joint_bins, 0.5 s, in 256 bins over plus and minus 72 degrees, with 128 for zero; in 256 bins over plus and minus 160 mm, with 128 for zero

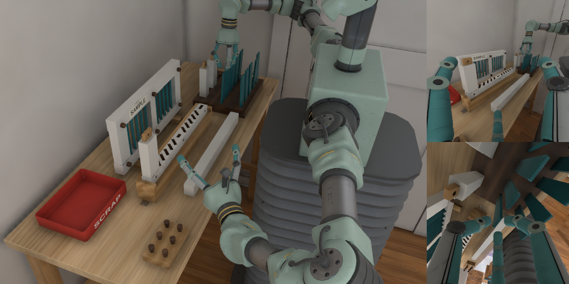R joints 108 72 -101 104 -111 109 3, 433 -397 162, 1 15 -99, -100 10 0, 27, tips 0 -22 146, 18 10 147, -18 11 147. L joints 58 99 -101 138 -126 -41 -36, 321 234 197, 56 -83 6, -74 -46 50, 142, tips 0 82 147, 71 -41 147, -71 -41 147. Torso joints 342. Base. Camera 124 945 847, 20 -76 -61, -96 -27 2

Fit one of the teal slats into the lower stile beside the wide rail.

126 129 128 129 128 125 130 49 128 128 128 128 128 128 128 128 128 128 128 128 128 128 128 128 255 128 128 128 128 128 128 128 128 128 128 128 128 128
